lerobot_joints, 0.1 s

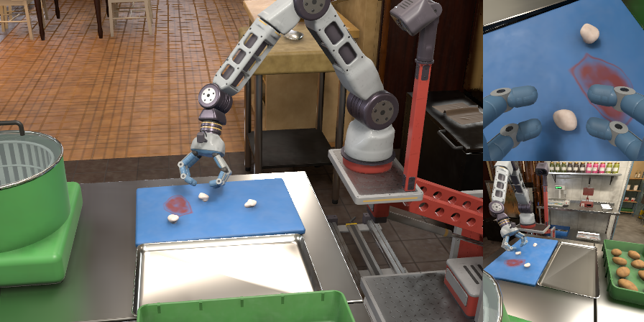R joints -13 29 111 61 34 -17, 837 252 971, 21 55 -81, 93 -36 0, 45, tips 18 -31 131, 18 30 131, -18 30 131, -18 -30 130. Torso joints 407. Camera 900 1768 1776, -10 -90 -43, -99 12 -1
{"j1.pos": -12.9, "j2.pos": 29.3, "j3.pos": 110.9, "j4.pos": 61.4, "j5.pos": 33.7, "j6.pos": -17.2, "grip.pos": 36, "thumb_x.pos": 18.4, "thumb_y.pos": -31.0, "thumb_z.pos": 131.0, "index_x.pos": 18.4, "index_y.pos": 30.2, "index_z.pos": 130.5, "middle_x.pos": -18.4, "middle_y.pos": 30.2, "middle_z.pos": 130.5, "ring_x.pos": -18.4, "ring_y.pos": -30.2, "ring_z.pos": 130.5, "t1.pos": 407.4}

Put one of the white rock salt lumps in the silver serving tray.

{"j1.pos": -13.3, "j2.pos": 30.3, "j3.pos": 110.9, "j4.pos": 62.9, "j5.pos": 33.0, "j6.pos": -18.5, "grip.pos": 36, "thumb_x.pos": 18.4, "thumb_y.pos": -31.1, "thumb_z.pos": 131.0, "index_x.pos": 18.4, "index_y.pos": 30.5, "index_z.pos": 130.6, "middle_x.pos": -18.4, "middle_y.pos": 30.5, "middle_z.pos": 130.6, "ring_x.pos": -18.4, "ring_y.pos": -30.5, "ring_z.pos": 130.6, "t1.pos": 407.3}
